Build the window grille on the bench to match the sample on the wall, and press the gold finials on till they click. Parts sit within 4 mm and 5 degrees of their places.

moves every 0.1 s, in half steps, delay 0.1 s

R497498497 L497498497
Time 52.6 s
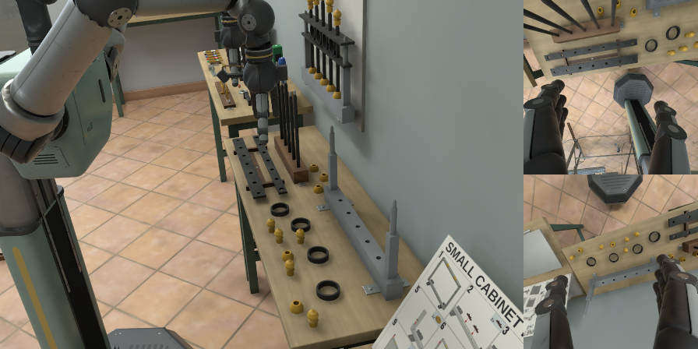C529 R490611511500600499505501600126t500425645i523574647m500574647r477574647e429530465 L470614620499600500495500400126t500576645i523426647m500426647r477426647e402530652

R497496497 L497494497
R497486497e503490503 L496486499e505488497
R497474497e503476503 L498474499e505474497
R498464499e503466503 L497462497e505464497
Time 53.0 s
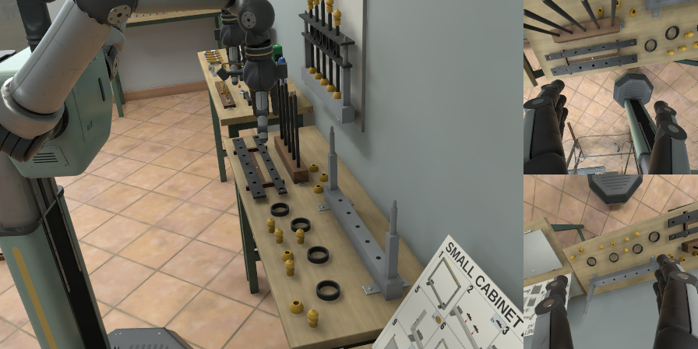C529 R490609511500600499505501600126t500425645i523574647m500574647r477574647e429529465 L470612620499600500495500400126t500576645i523426647m500426647r477426647e402529652

R496456499e503462505 L497454497e504458495
R497448497e500458506 L496448499e502454494
R497450497e500458506 L496450499e504456495
R496456499e503460505 L499454497e506458495
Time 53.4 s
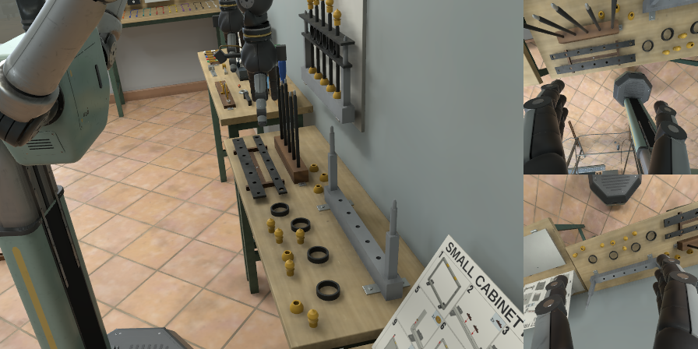C529 R490599511500600499505501600126t500425645i523574647m500574647r477574647e429520466 L470602620499600500495500400126t500576645i523426647m500426647r477426647e402520652

R498458499e503460503 L499456497e506458495
R499458497e503462503 L499458497e505460497
R497460497e503464503 L497460497e505462497
R496460499e503464503 L497460497e505462497
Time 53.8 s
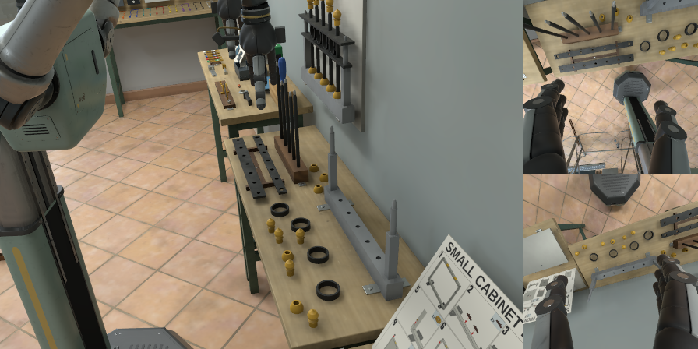C529 R490590511500600499505501600126t500425645i523574647m500574647r477574647e429511466 L470593620499600500495500400126t500576645i523426647m500426647r477426647e402511651

R497460497e503462503 L496458499e505460497
R497458497e503460503 L496458499e505458497
R497458497e503462503 L497458497e505458497
R496458499e503462503 L499456497e506458495
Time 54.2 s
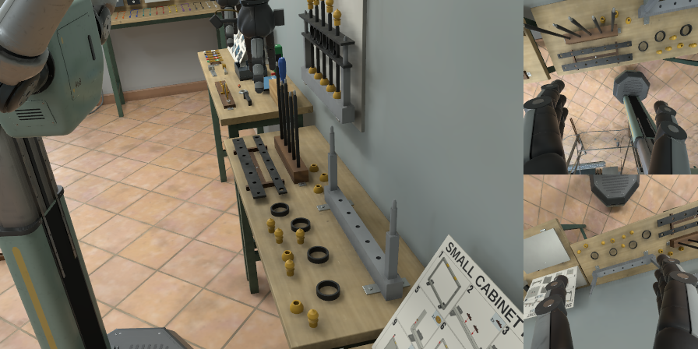C529 R490581511500600499505501600126t500425645i523574647m500574647r477574647e429502466 L470584620499600500495500400126t500576645i523426647m500426647r477426647e402502652

R498458499e503462503 L499458497e507460498
R497460497e503462503 L497460497e507460498
R497462497e503462503 L497460497e505460497
R497468497e506466502 L496466499e506462500
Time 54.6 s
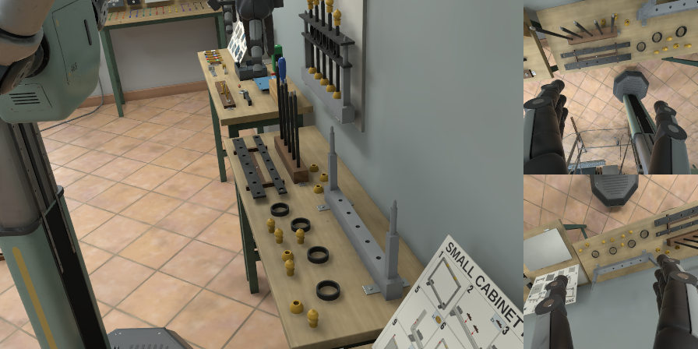C529 R490572511500600499505501600126t500425645i523574647m500574647r477574647e429493466 L470575620499600500495500400126t500576645i523426647m500426647r477426647e402493652

R497478497e506474500 L496478499e508472500
R497490497 L497490497e508488500
hold
hold
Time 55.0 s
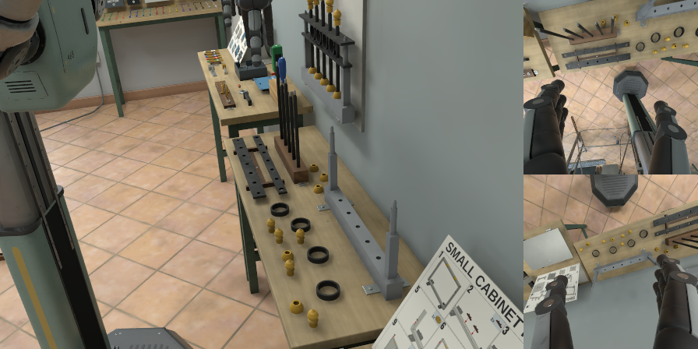C529 R490569511500600499505501600126t500425645i523574647m500574647r477574647e429487465 L470572620499600500495500400126t500576645i523426647m500426647r477426647e402487652

hold
hold
hold
L496498501
L496498507501496498500
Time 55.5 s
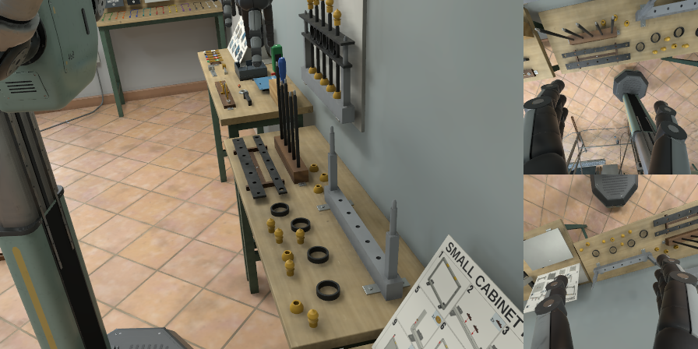C529 R490569511500600499505501600126t500425645i523574647m500574647r477574647e429487465 L470572620499600500495500400126t500576645i523426647m500426647r477426647e402487652

L495498515501492498500
L493498523503488499500e492496498
L491498531503484499500e486494498
L488498538503482499500e482496503
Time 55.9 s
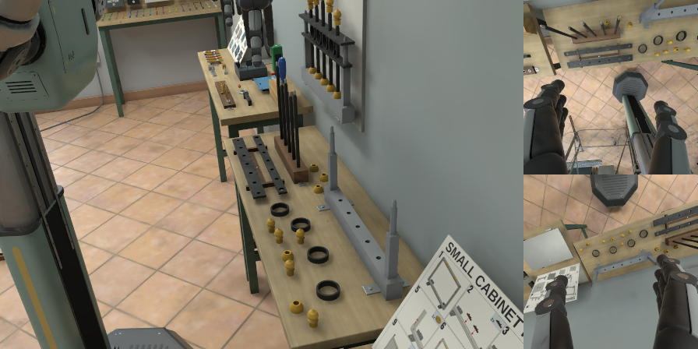C529 R490569511500600499505501600126t500425645i523574647m500574647r477574647e429487465 L469572624500600501501501400126t500576645i523426647m500426647r477426647e400487653

L486500546503478497500e479498508
L482502553503474497500e474500511
L477504560501470498500e469500511
L474506565501468498500e467502513
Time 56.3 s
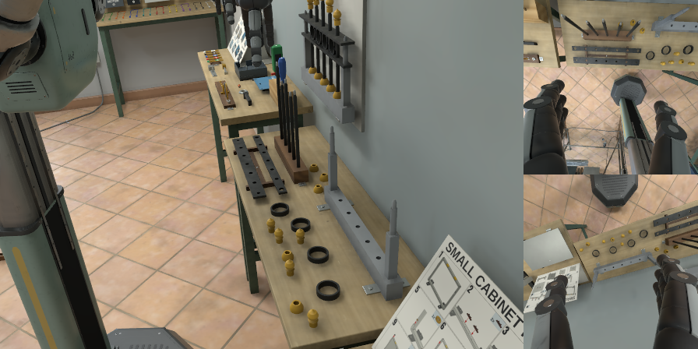C529 R490569511500600499505501600126t500425645i523574647m500574647r477574647e429487465 L467572634502600502517502402126t500576645i523426647m500426647r477426647e394487656

L470510568501464496500e464504514
L464514570501462496500e460506515
L457516571501460498500e459510517
L453520569498458499500e459514519
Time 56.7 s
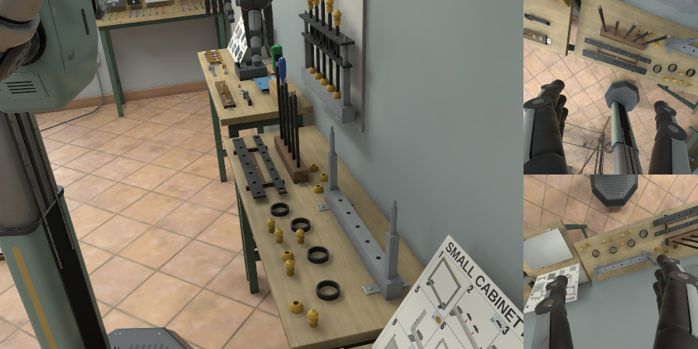C529 R490569511500600499505501600126t500425645i523574647m500574647r477574647e429487465 L460575649503600502543501410126t500576645i523426647m500426647r477426647e384489659

L448528568496456499500e456518520
L444536566496454499500e454522521
L439546563497452501500e456532526
L434564557497446501500
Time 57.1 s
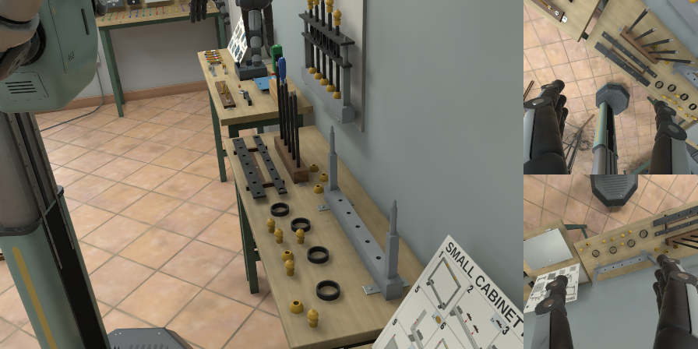C529 R490569511500600499505501600126t500425645i523574647m500574647r477574647e429487465 L450582665504600500570498429126t500576645i523426647m500426647r477426647e373493664

L436578543497444503500e463560539
L446584527497450503500e471570539
L457588510495460503500e477576539
L468584494495468503500e485576535
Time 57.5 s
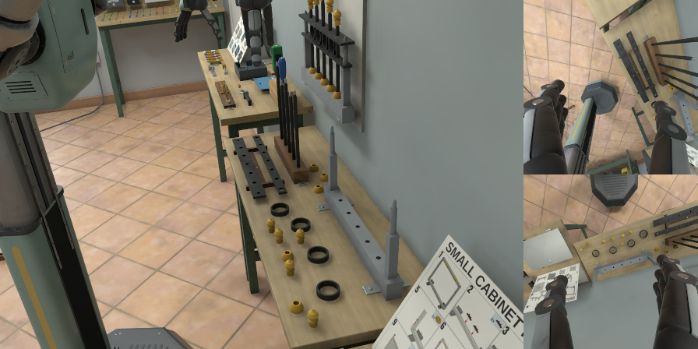C529 R490569511500600499505501600126t500425645i523574647m500574647r477574647e429487465 L437599675502600498593497463126t500576645i523426647m500426647r477426647e363506672

L479584481495474503500e496578532
L488580471493480502500e502578528
L495576463493482502500e509576524
L498570458497484503500e521570519
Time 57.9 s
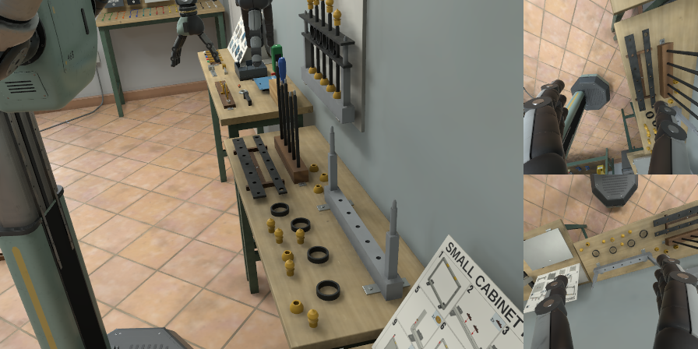C529 R490569511500600499505501600126t500425645i523574647m500574647r477574647e429487465 L432618672501600493599497483126t500576645i523426647m500426647r477426647e361522679

L502564453499488504500e526564517
L507558452499492502500e527558513
L508552452499494502500e535554509
L510544453501496503500e535548509
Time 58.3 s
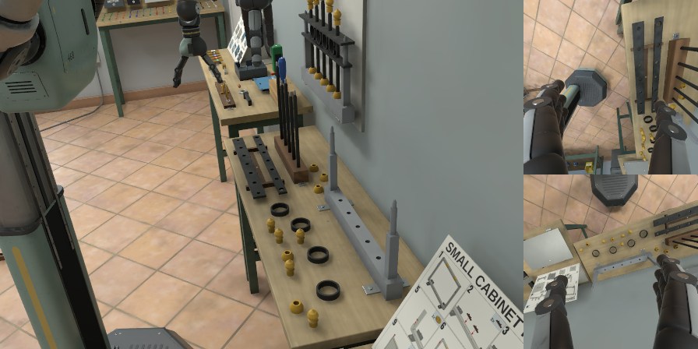C529 R490569511500600499505501600126t500425645i523574647m500574647r477574647e429487465 L433633662500600491600499493126t500576645i523426647m500426647r477426647e365536682

L512536455502496501500e539540504
L512530460504498501500e539534504
L513524466504498499500e539524502
L509522469504500499500e538520499
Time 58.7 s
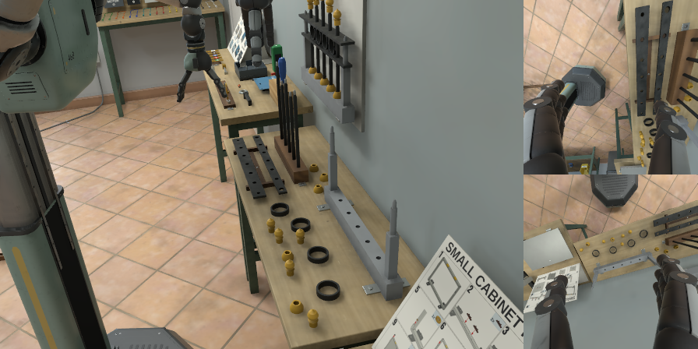C529 R490569511500600499505501600126t500425645i523574647m500574647r477574647e429487465 L436641653499600492600501495126t500576645i523426647m500426647r477426647e373545683

L510514474506500500500e536514499
L509510478507500498500e534512498
L508508481505500497500e528510498
L507506485504500499500
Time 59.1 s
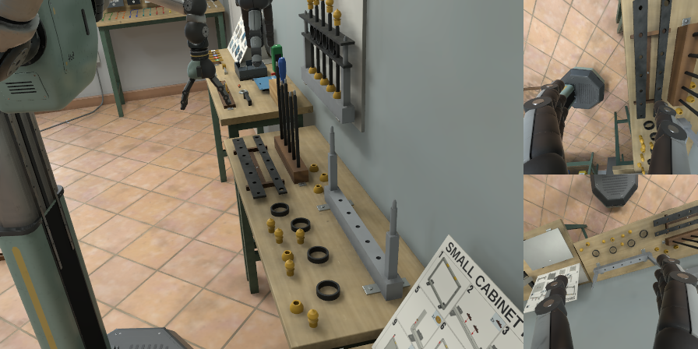C529 R490569511500600499505501600126t500425645i523574647m500574647r477574647e429487465 L439646648499600497600501496126t500576645i523426647m500426647r477426647e380548683

L505504489504500499500
L505502491
L500500494503500499500
hold
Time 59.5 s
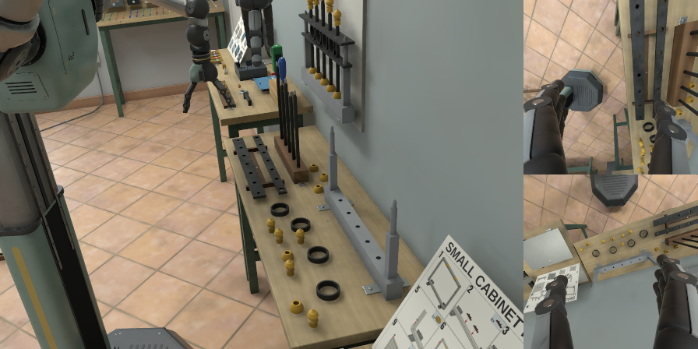C529 R490569511500600499505501600126t500425645i523574647m500574647r477574647e429487465 L441647645500600499600500496126t500576645i523426647m500426647r477426647e384550683

L499498497
hold
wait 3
L497498497
L495496496
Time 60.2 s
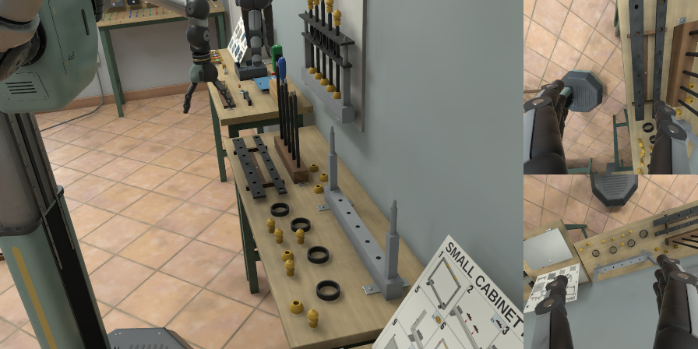C529 R490569511500600499505501600126t500425645i523574647m500574647r477574647e429487465 L441647645500600500600500496126t500576645i523426647m500426647r477426647e384550683

hold
hold
hold
B501499501
B506493504
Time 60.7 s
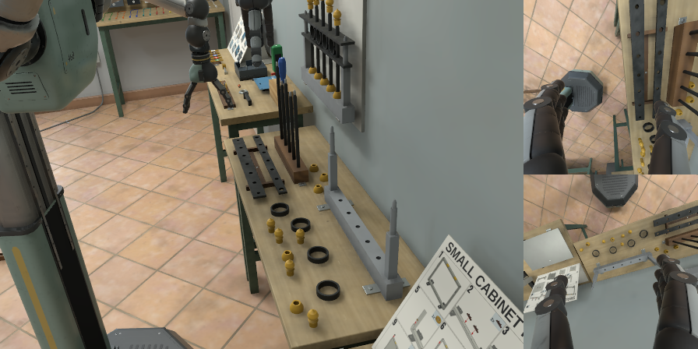C529 R490569511500600499505501600126t500425645i523574647m500574647r477574647e429487465 L441647645500600500600500496126t500576645i523426647m500426647r477426647e384550683

B513484510
B521475515
B528468520
B533462524
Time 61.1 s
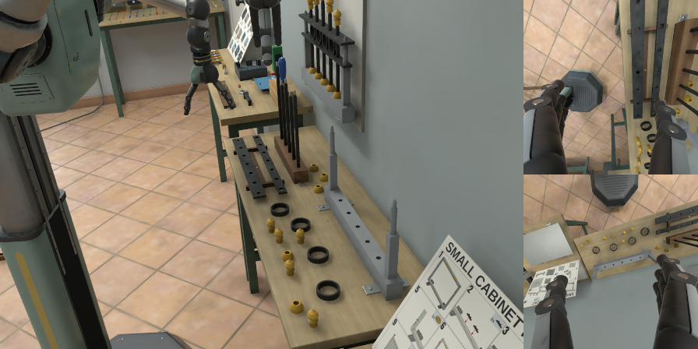C529 R497568509500600499502501600126t500425645i523574647m500574647r477574647e436487461 L443647640500600500600500499126t500576645i523426647m500426647r477426647e385550677

B537457527
B541453530
B543452531
B541453530
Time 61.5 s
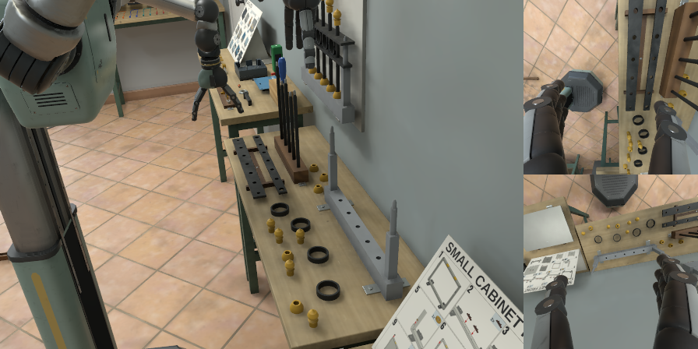C529 R516569500500600499493501600126t500425645i523574647m500574647r477574647e458487449 L451647627500600500600500508126t500576645i523426647m500426647r477426647e389550660

B540454529
B537458526
B531464522
B525470519
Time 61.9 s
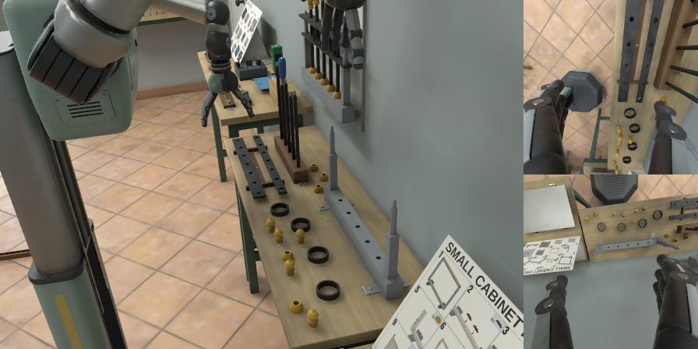C529 R535569494500600499485501599126t500425645i523574647m500574647r477574647e482487438 L460647615500600500599500516126t500576645i523426647m500426647r477426647e395550642

B518478514
B511487508
hold
hold
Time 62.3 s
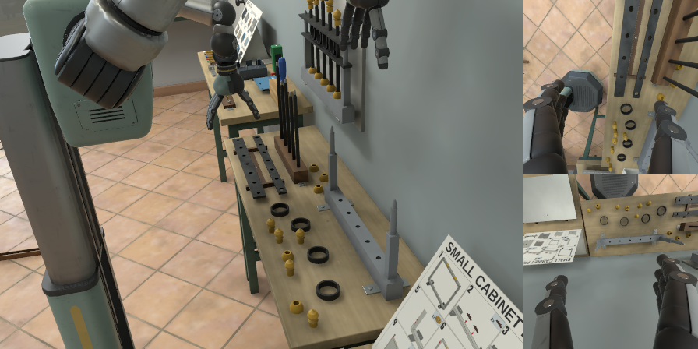C529 R544569492500600499481501598126t500425645i523574647m500574647r477574647e494487433 L464647610500600500598500520126t500576645i523426647m500426647r477426647e398550633

B500500500
Ri500503499r500503499
Ri500512495r500512495
Ri500518491r500518491
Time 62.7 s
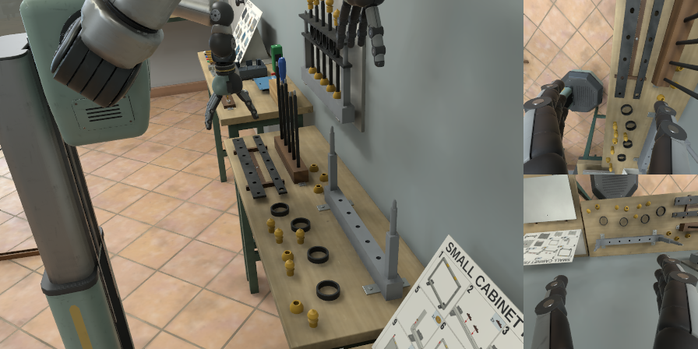C529 R542568493500600499481501598126t500425645i523575646m500574647r477575646e495487433 L462647611500600500598500520126t500576645i523426647m500426647r477426647e398550633

Ri500518490r500518490
Ri500518487r500518487
Ri500513490r500513490
hold
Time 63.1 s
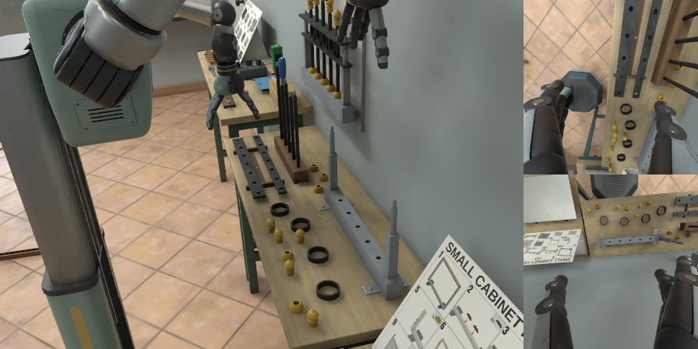C529 R543569492500600499481501598126t500424645i523596634m500574647r477596634e495487433 L463647610500600500598500520126t500576645i523426647m500426647r477426647e399550633

hold
R492524491499488502500t500501500
R483550486497474501500t500504500m500496500
R476568482496464501500t500508500m500493500
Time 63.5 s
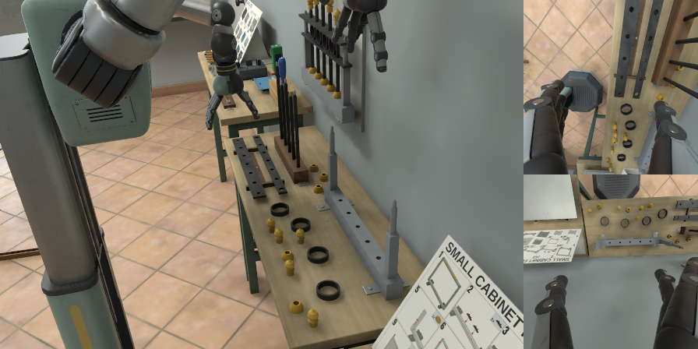C529 R542572492499600498475502597126t500425645i523603629m500574647r477603629e495488433 L463647610500600500598500520126t500576645i523426647m500426647r477426647e399550633

R472576481496458501500t500510500m500490500
R468582482495456503500t500511500m500490500
R468584482493456502500t500509500m500489500e516520503
R469586480493454502500t500508500m500489500e517520507
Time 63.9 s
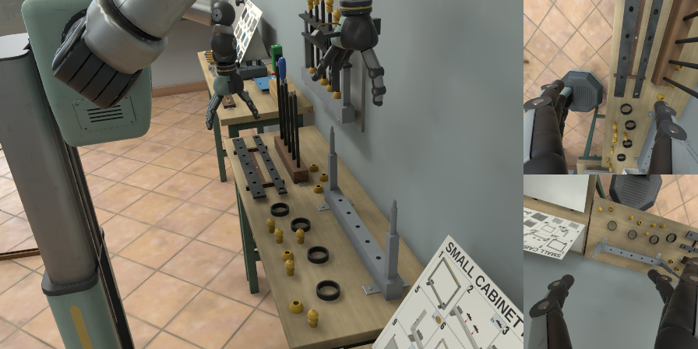C529 R536590488499600494446505584108t500436645i523603629m500562647r477603629e499492430 L463647610500600500598500520126t500576645i523426647m500426647r477426647e399550633

R469584480495454503500t500506499m500489499e519524508
R470584480495456503500t500506499m500489499e527536502
R470584480496456501500t500506499m500489498e533548502
R469586480496454501500t500507500m500489494e535556500
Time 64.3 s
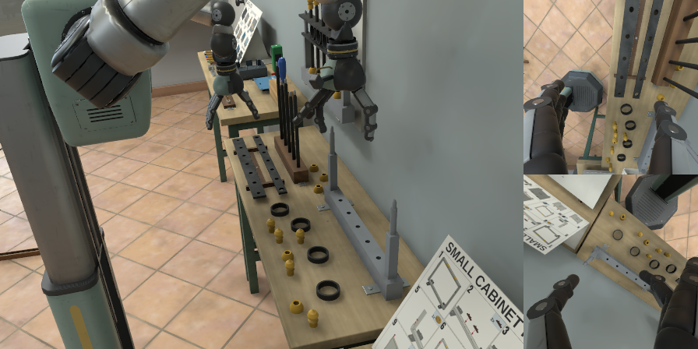C529 R530609484500599489420507559088t500443645i523603629m500549646r477603629e504498431 L463647610500600500598500520126t500576645i523426647m500426647r477426647e399550633

R470584480495456503500t500508500m500489490e534558504
R469586480495454503500t500509499m500489486e529556513
R469586480494454500500t500509496m500491489e529564513
R469586480494454500500t500509493m500496494e527564515
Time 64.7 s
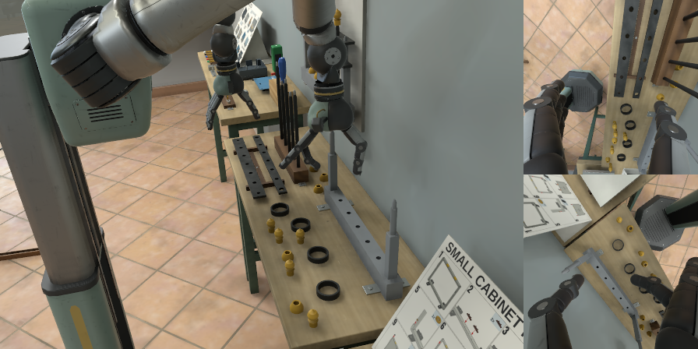C529 R524628480503599485404507528064t500452645i523603629m500533634r477603629e511510431 L463647610500600500598500520126t500576645i523426647m500426647r477426647e399550633

R469586480495454503500t500509490m500497498e525570514
R469586480495456503500t500510488e522570509
R469586478496456501500t500510490m500499500e520580510
R469586480496454501500t500508498i500499501m500492497r500499501e519594500
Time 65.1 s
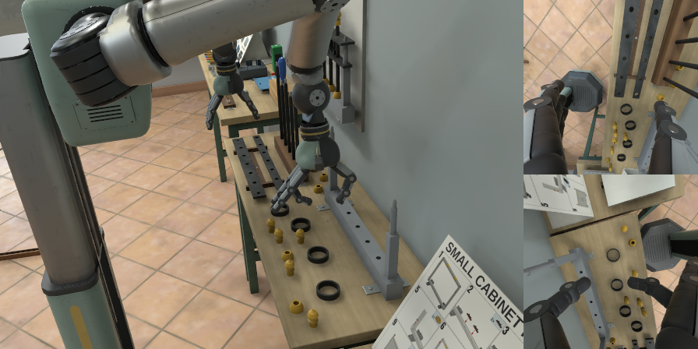C529 R518647476507598482400506493048t500464634i523603629m500530631r477603629e516525434 L463647610500600500598500520126t500576645i523426647m500426647r477426647e399550633

R470584480495454503500t500496504i500500499m500499500r500500499e515608486
R471584478493456502500t500498500m500501500e508600494
R469586478494454500500t500501497i500501499r500501499e503588499
R469584480496454501500t500506497i500501499m500492497r500501499e496584499
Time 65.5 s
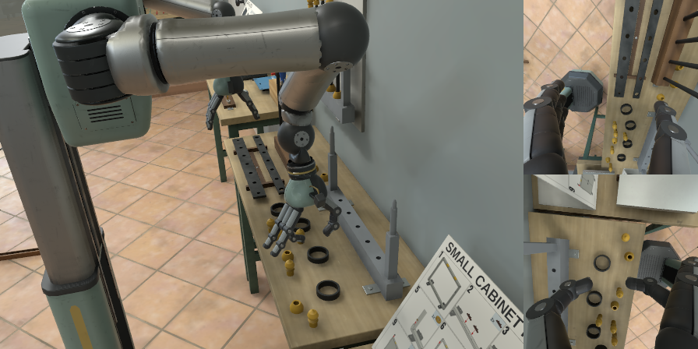C529 R512667472512597481409503458045t500466632i523600632m500528630r477600632e519546433 L463647610500600500598500520126t500576645i523426647m500426647r477426647e399550633

R469584480496456501500t500499499i500503497m500501501r500503497e491590489
R469584480496456501500t500500499m500499500e484596485
R470582480496456501500t500500499i500504496m500505502r500504496e478594476
R471582478495456503500i500503498r500503498e474588475
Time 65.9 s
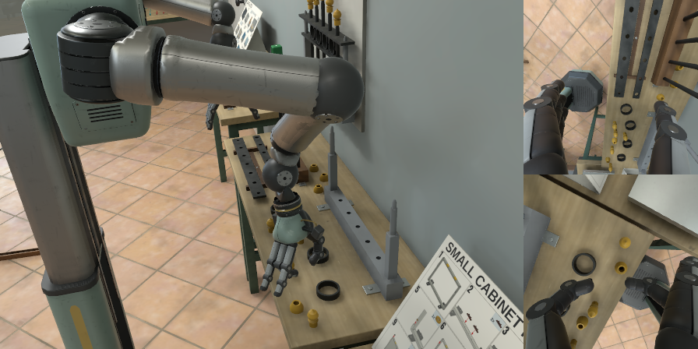C529 R505685468517597482429499430041t500468630i523599632m500527630r477599632e518566431 L463647610500600500598500520126t500576645i523426647m500426647r477426647e399550633

R473578479495458503500e470580474
R479560485496466501500i500504496r500504496e472564475
R483542488498476499500i500502498r500502498e477546478
R489522495500488500500e489522488
